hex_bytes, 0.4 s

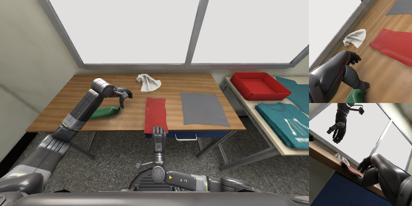R 8 592 287, 0 47 88, 0 -88 47, 18, tips 15 30 124, 21 64 125, 4 62 125, -13 63 121, -28 64 109. L -181 504 448, 1 100 0, -37 0 -93, 80, tips 15 0 124, 21 -94 125, 4 -94 125, -12 -95 122, -28 -96 107. Base. Head 0 49. Camera 1445, 0 76 66, 100 0 0

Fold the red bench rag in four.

7FF8097FD800800800F4D80284B8018007C18018007AA8028007B98017FD79C8018008008008008008002C0800800800800800800800800800800800800800800800800800800800800
